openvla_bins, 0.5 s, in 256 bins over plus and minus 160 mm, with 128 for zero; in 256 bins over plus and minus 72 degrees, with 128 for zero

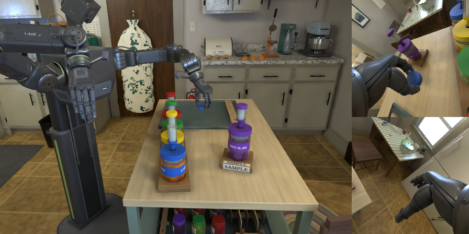R -242 -25 737, 3 92 39, 32 36 -87, 81, tips 13 -10 103, 18 89 104, 3 90 105, -11 90 102, -24 88 86. L 118 -51 1141, 2 92 39, -66 -28 70, 34, tips 13 -15 105, 20 -62 105, 6 -61 105, -8 -36 47, -18 -35 43. Base. Camera 1447, -2 -92 -39

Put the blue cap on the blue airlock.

128 128 128 128 128 128 255 128 128 128 128 128 128 128 128 128 128 128 128 128 128 128 96 135 42 128 133 130 61 128 128 128 128 128 128 128 128 128 128 128 128 128 128 128 128 128 128
